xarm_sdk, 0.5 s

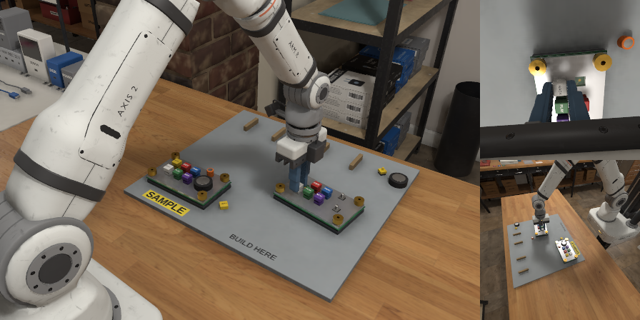R 597 -51 908, 0 0 -100, 100 -8 0, 18. Base. Camera -94 -450 1508, 64 52 -57, 63 -78 0
arm.set_servo_cartesian([597.0, -50.7, 907.9, 180.0, 0.1, 85.6])
arm.set_gripper_position(136)
base.move(0.0, 0.0, 0.0)

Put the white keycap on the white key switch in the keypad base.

arm.set_servo_cartesian([596.6, -50.8, 910.4, 179.8, 0.1, 85.6])
arm.set_gripper_position(251)
base.move(0.1, 0.0, 0.0)
